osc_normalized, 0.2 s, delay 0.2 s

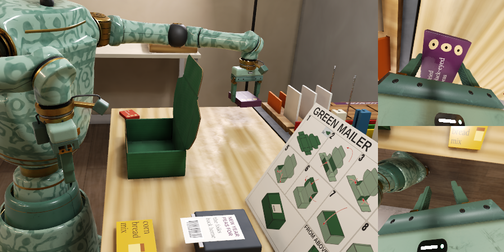R 402 -338 153, 0 9 -100, 77 -64 -6, 50. L 589 478 96, -1 1 -100, -78 -63 0, 84. Base. Camera 863 -877 542, -32 87 -39, 93 36 4

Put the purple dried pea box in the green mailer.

[0.000, 0.000, 0.000, 0.000, 0.000, 0.000, 0.09, 0.000, 0.000, 0.000, 0.000, 0.000, 0.000, -0.47, -0.028, -0.089, 0.062]
